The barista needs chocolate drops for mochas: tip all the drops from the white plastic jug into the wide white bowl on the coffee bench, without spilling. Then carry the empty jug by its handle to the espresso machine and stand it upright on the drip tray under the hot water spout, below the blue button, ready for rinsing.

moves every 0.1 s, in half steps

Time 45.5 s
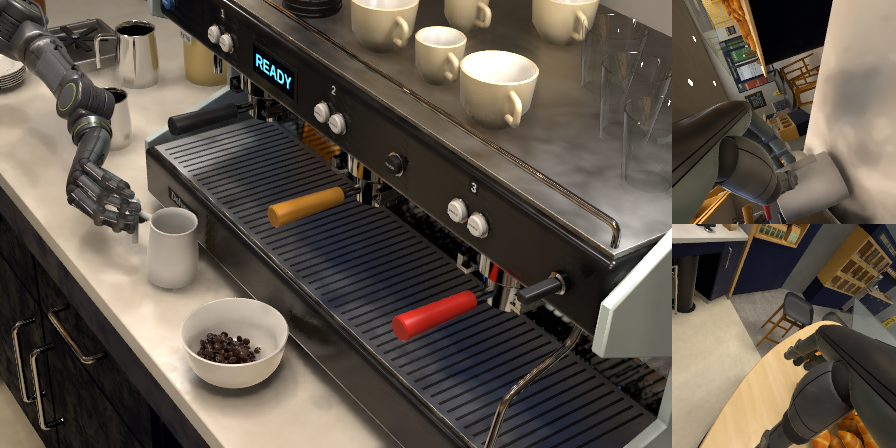C533 R243665463500600500565500424114t518487647i525624648m505625649r485625645l467623622e159663487 L428743617579535449555500584006t518457648i525433649m505434650r485439645l468437630e356716736

L469432499499490499500
L468434497499488499500
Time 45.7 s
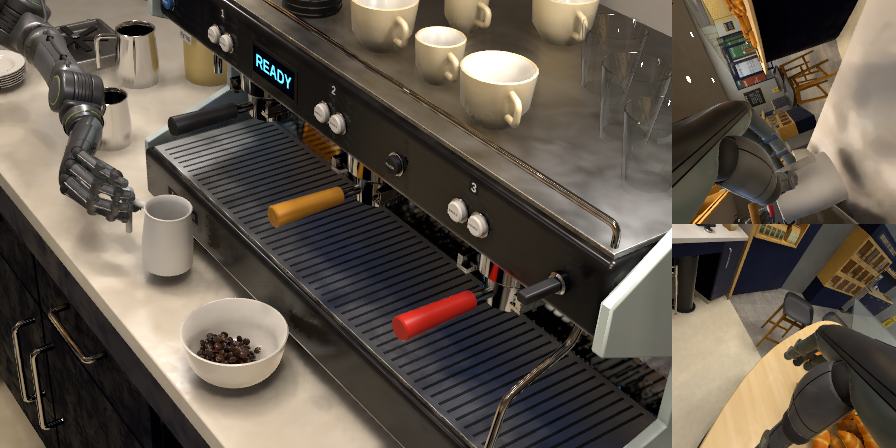C533 R243665463500600500565500424114t518487647i525624648m505625649r485625645l467623622e159663487 L426738617580535451552499585006t518457648i525433649m504434650r485439645l468437630e357713738

L467438500500486500500
L467440500499486501500
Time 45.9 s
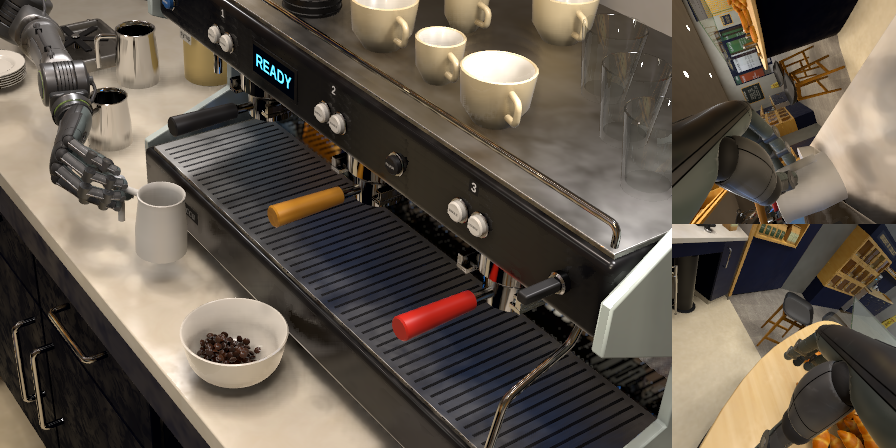C533 R243665463500600500565500424114t518487647i525624648m505625649r485625645l467623622e159663487 L423733617582535454549499587006t518457648i525433649m504434650r485439645l468437630e358710740

L470438503497484500500
L471432507499480499500
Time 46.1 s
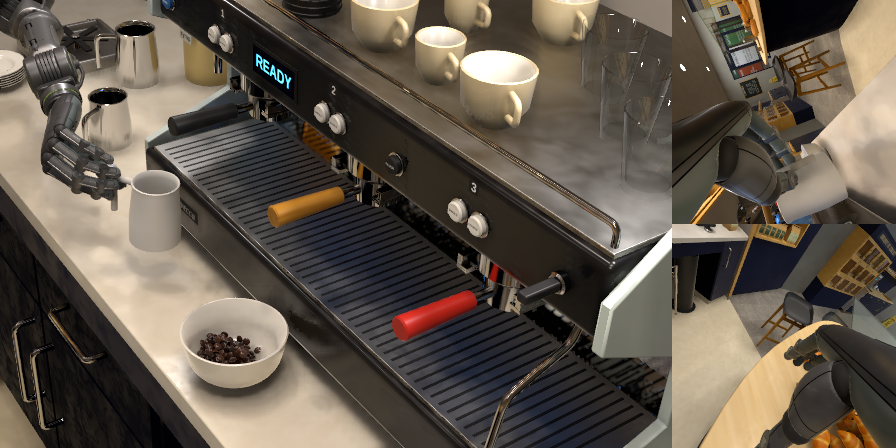C533 R243665463500600500565500424114t518487647i525624648m505625649r485625645l467623622e159663487 L420728617583535457545500589006t518457648i525433649m504434649r485439645l468437630e359708741

L474424513499476499500
L481420521499472499500
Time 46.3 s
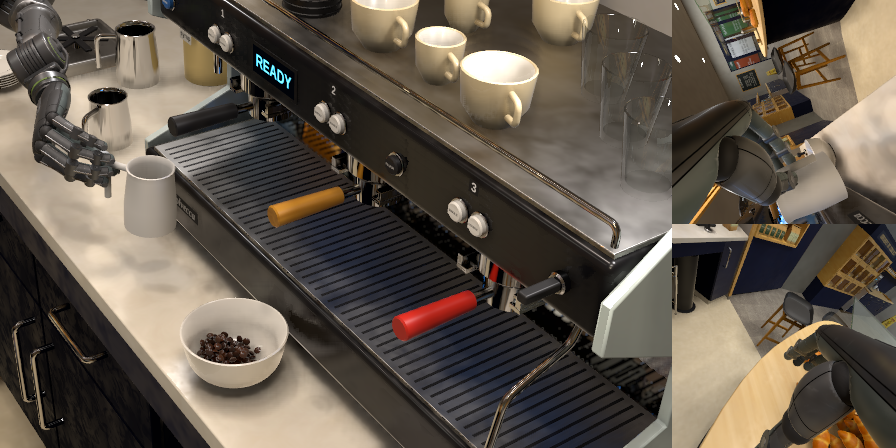C533 R243665463500600500565500424114t518487647i525624648m505625649r485625645l467623622e159663487 L419724618585535461541499591006t518457648i525433649m504434649r485439645l468437630e361705742

L493422528499466499500
L507434534499464499500
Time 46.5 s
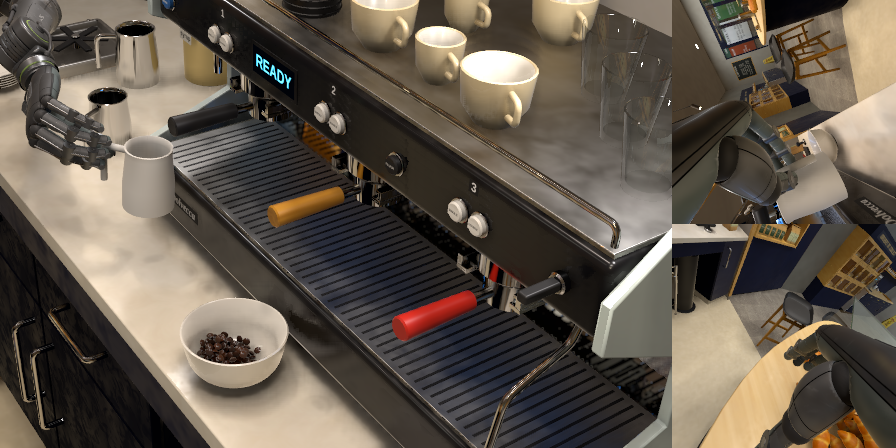C533 R243665463500600500565500424114t518487647i525624648m505625649r485625645l467623622e159663487 L417715620589535471532500595006t518457648i525433649m504434649r485439645l468437630e363701743

L519448535499466499500
L520466530499474499500
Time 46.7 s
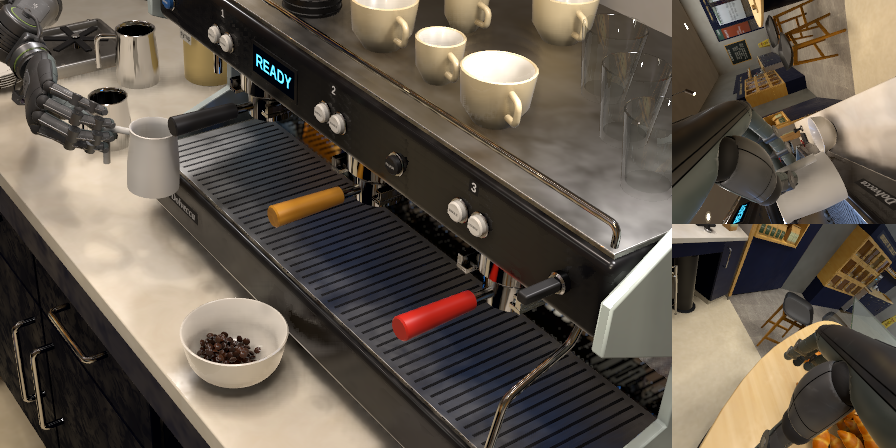C533 R243665463500600500565500424114t518487647i525624648m505625649r485625645l467623622e159663487 L419710623591535480522500598006t518457648i525433649m504434649r485439645l468437630e366698743

L515482522499484499500
hold
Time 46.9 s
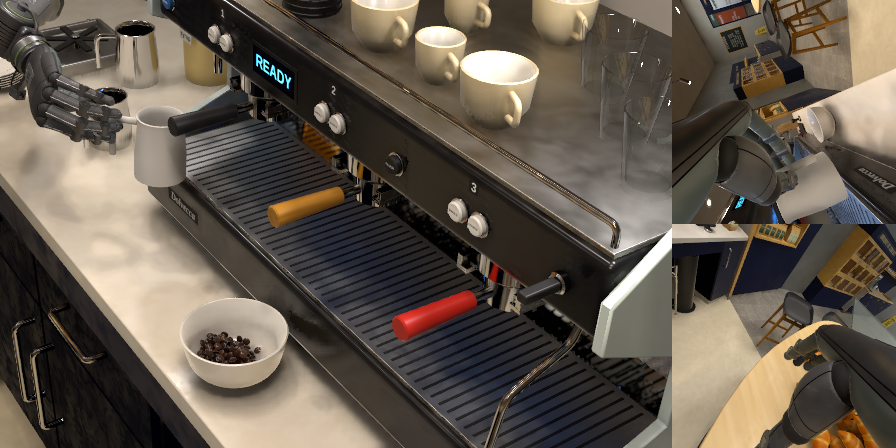C533 R243665463500600500565500424114t518487647i525624648m505625649r485625645l467623622e159663487 L421709626592535485516500599006t518457648i525433649m504434649r485439645l468437630e367696743

hold
hold
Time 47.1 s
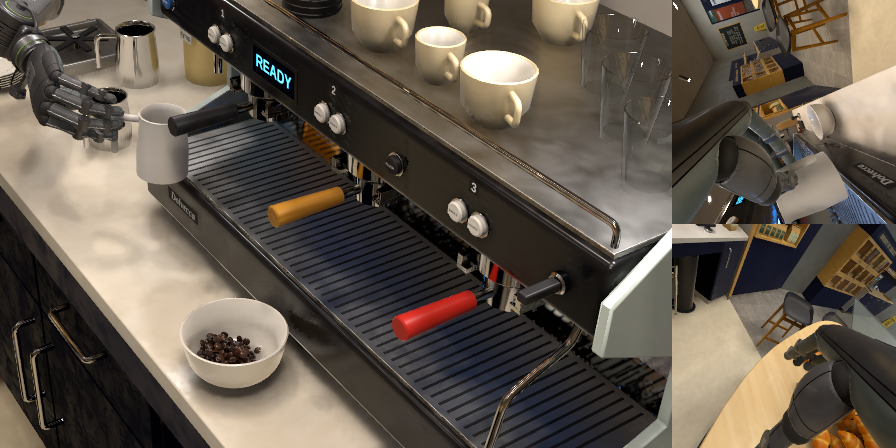C533 R243665463500600500565500424114t518487647i525624648m505625649r485625645l467623622e159663487 L421708626593535486515500599006t518457648i525433649m504434649r485439645l468437630e367696743

hold
L509496519501496499500
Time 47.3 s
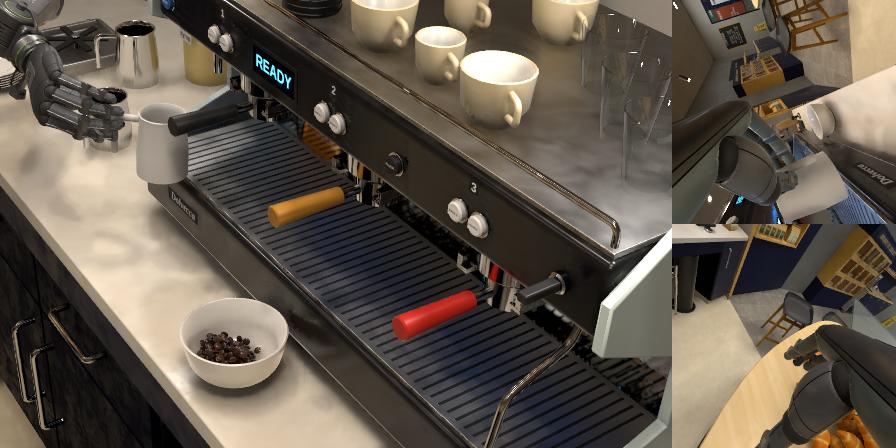C533 R243665463500600500565500424114t518487647i525624648m505625649r485625645l467623622e159663487 L421708626593534486515500599006t518457648i525433649m504434649r485439645l468437630e367696743

L523492536502494496500m501508496
L536498559503490494500
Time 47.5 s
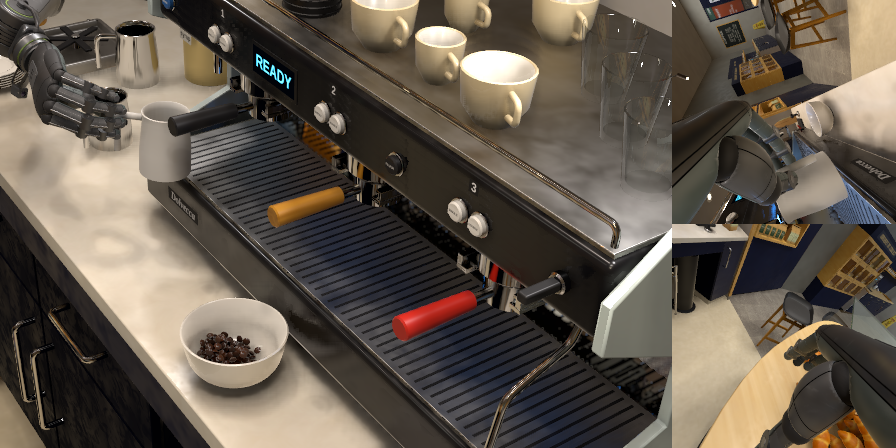C533 R243665463500600500565500424114t518487647i525624648m505625649r485625645l467623622e159663487 L423708628593534488513500599006t518457648i525433649m505435649r485439645l468437630e367692745

L544504574503490492500
L549510582503488492500
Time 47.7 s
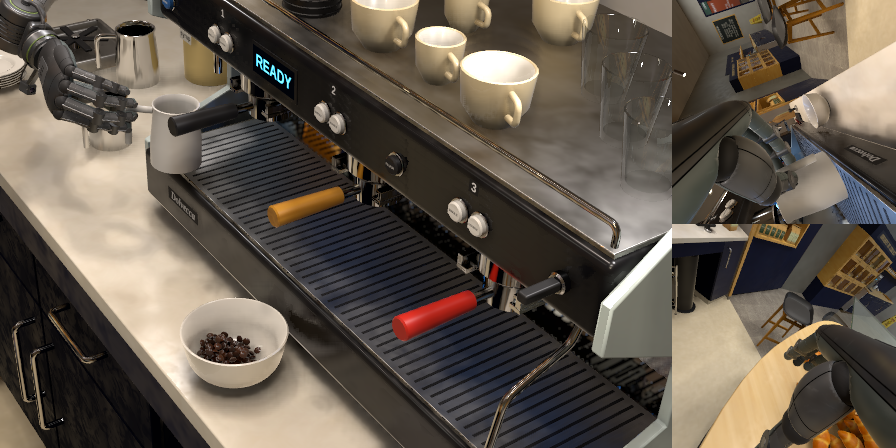C533 R243665463500600500565500424114t518487647i525624648m505625649r485625645l467623622e159663488 L426708634594533491510499599006t518457648i525433649m505435649r485439645l468437630e368684749

L552510583503488494500
L551508581502488496500
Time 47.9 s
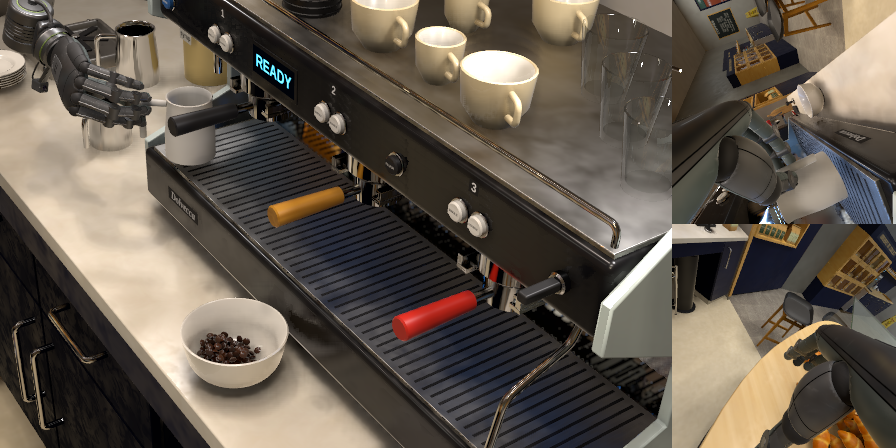C533 R243665463500600500565500424114t518487647i525624648m505625649r485625645l467623622e159663488 L431709641595531494507498600006t518457648i525433649m505435649r485439645l468437630e368674753

L547506574501488499500
L540508564500488500500
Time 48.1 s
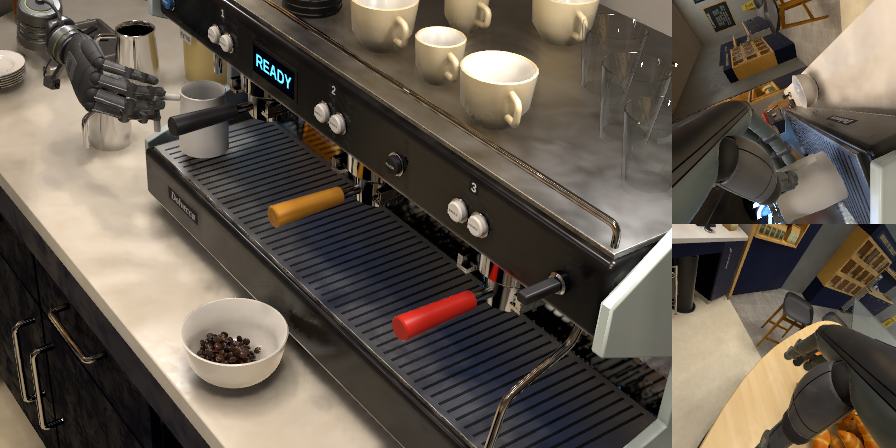C533 R243665463500600500565500424114t518487647i525624648m505625649r485625645l467623622e159663488 L435710648595530497504497600006t518457648i525433649m505435649r485439645l468437630e368665755

L532510552500490500500
L521516538
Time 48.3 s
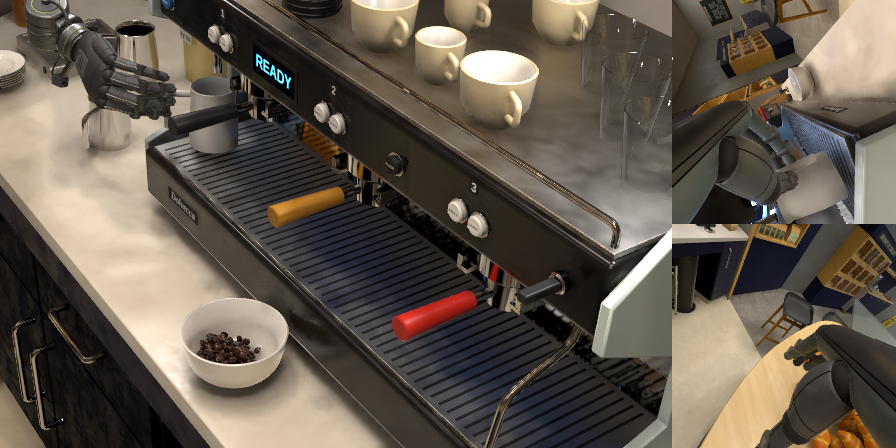C533 R243665463500600500565500424114t518487647i525624648m505625649r485625645l467623622e159663487 L438711652595531500501498600006t518457648i525433649m505435649r485439645l468437630e369660755

L512518524
L505516514
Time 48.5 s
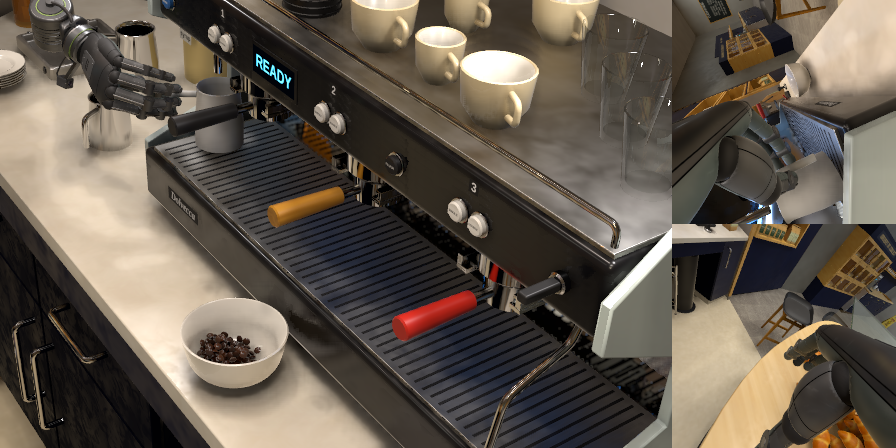C533 R243665463500600500565500424114t518487647i525624648m505625649r485625645l467623622e159663487 L440713655595531501500498600006t518457648i525433649m505435649r485439645l468437630e368660756

L501512507
hold
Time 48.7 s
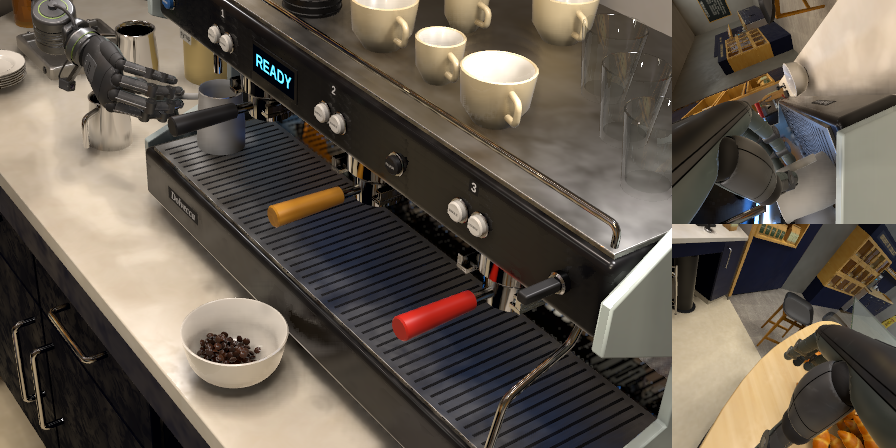C533 R243665463500600500565500424114t518487647i525624648m505625649r485625645l467623622e159663487 L440714656595531501499497600006t518457648i525433649m505435649r485439645l468437630e367662756

hold
hold
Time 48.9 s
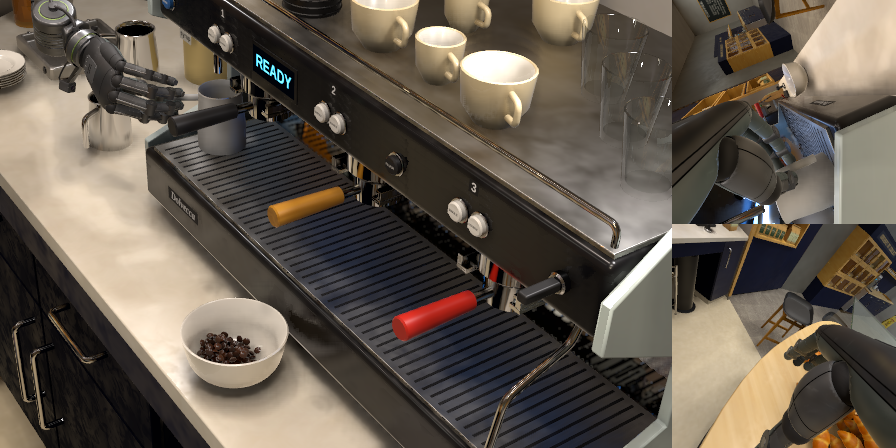C533 R243665463500600500565500424114t518487647i525624648m505625649r485625645l467623622e159663487 L440715655595531501499497600006t518457648i525433649m505435649r485439645l468437630e367663756

hold
hold
L497498503
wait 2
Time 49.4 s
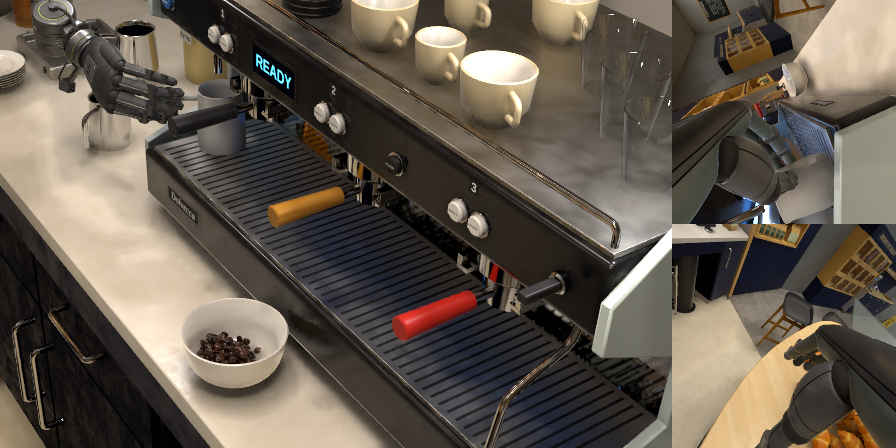C533 R243665463500600500565500424114t518487647i525624648m505625649r485625645l467623622e159663487 L440715656595531502499497600006t518457648i525433649m505435649r485439645l468437630e366663756

Lt500493498i499504499m500504498
Lt499500500i500501500m500500501
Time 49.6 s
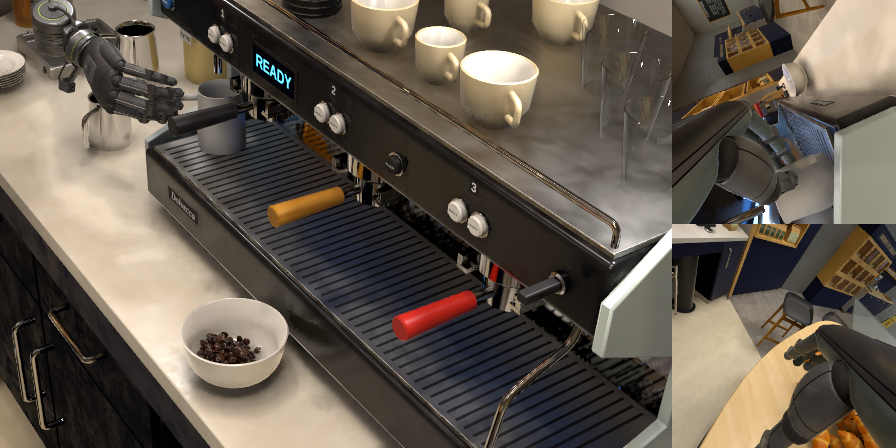C533 R243665463500600500565500424114t518487647i525624648m505625649r485625645l467623622e159663487 L440715656595531502499497600007t518458648i525433650m505434649r485439645l468437630e366663756

Lt500501500i500499500m500499500r500499500l500499500
hold
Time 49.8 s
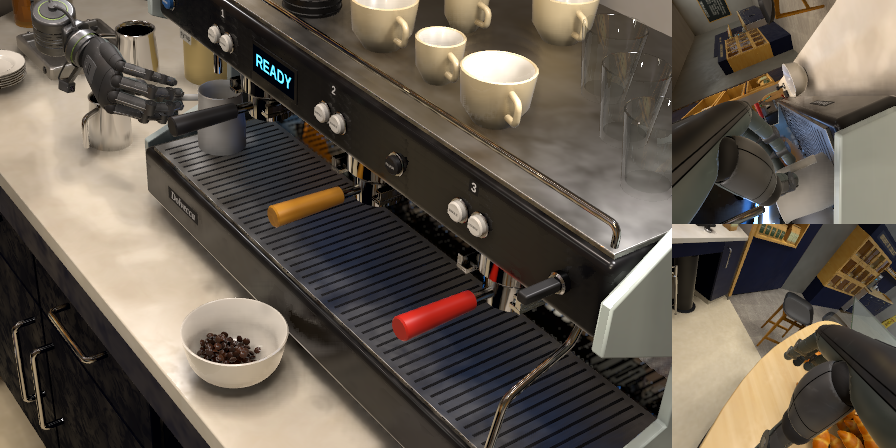C533 R243665463500600500565500424114t518487647i525624648m505625649r485625645l467623622e159663487 L440715656595531502499497600009t518459648i525432650m505433650r485439645l468436630e366663756

Lt500500499i500499500m500499499r500498500l500498500
Lt500501500i500499500m500499500r500498500l500498500
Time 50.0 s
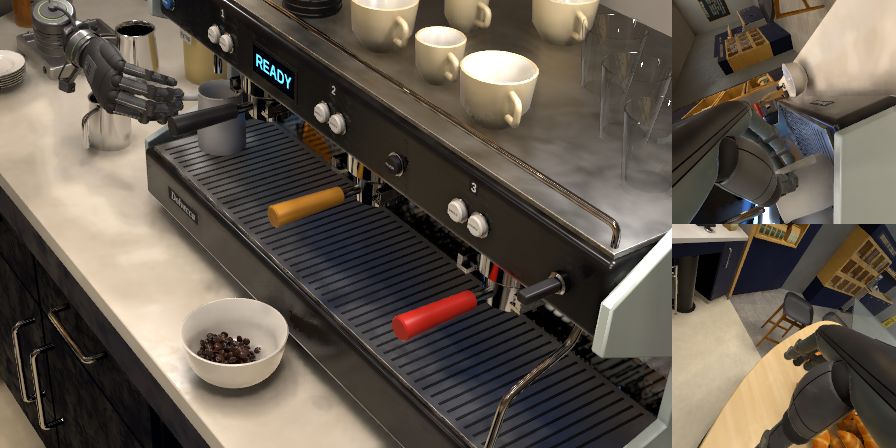C533 R243665463500600500565500424114t518487647i525624648m505625649r485625645l467623622e159663487 L440715656595531502499497600010t518459648i525431650m505433650r485438645l468435630e366663756

Lt500505500i500494500m500495500r500494500l500494500
Lt500508500i500492499m500490499r500491500l500491500
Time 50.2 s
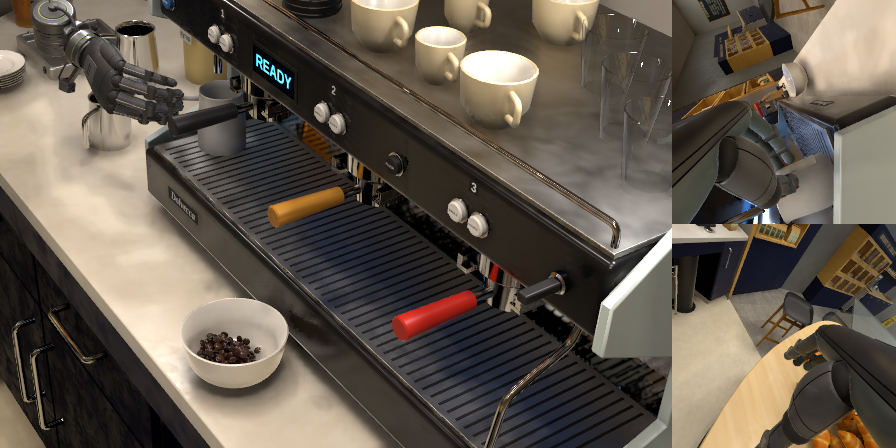C533 R243665463500600500565500424114t518487647i525624648m505625649r485625645l467623622e159663487 L440715656595531502499497600016t518462648i525428650m505430650r485434645l468432630e366663756

Lt500510500i500490500m500488500r500484500l498486500
Lt500506500i500493500m500491500r500486500l499488500
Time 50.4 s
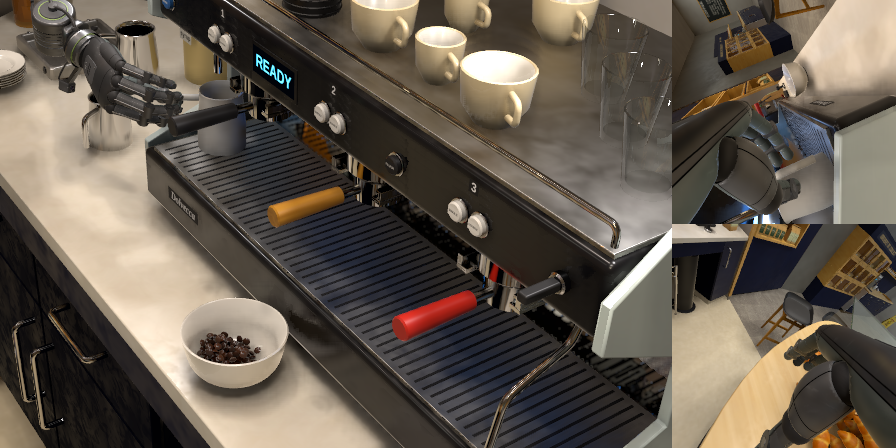C533 R243665463500600500565500424114t518487647i525624648m505625649r485625645l467623622e159663487 L440715656595531502499497600029t518468648i525422649m505421649r485425645l466423630e366663756

Lm500496500l500491500
hold
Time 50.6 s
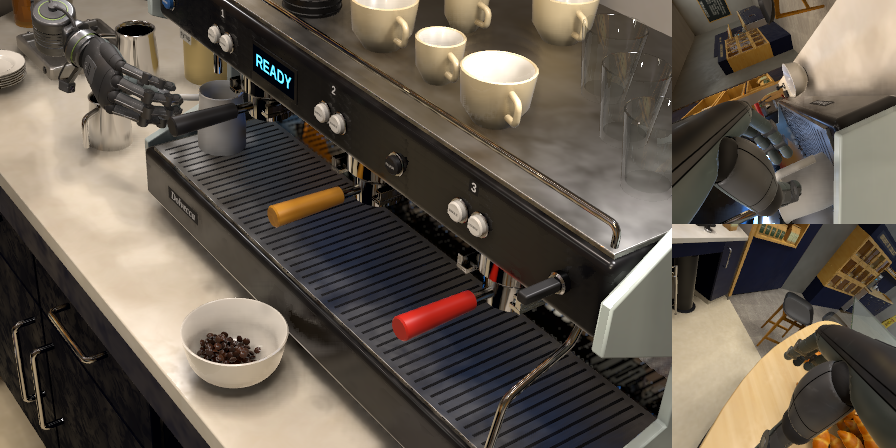C533 R243665463500600500565500424114t518487647i525624648m505625649r485625645l467623622e159663487 L440715656595531502499497600032t518470648i525420649m505419649r485419645l467417630e366663756

hold
hold
L488496505
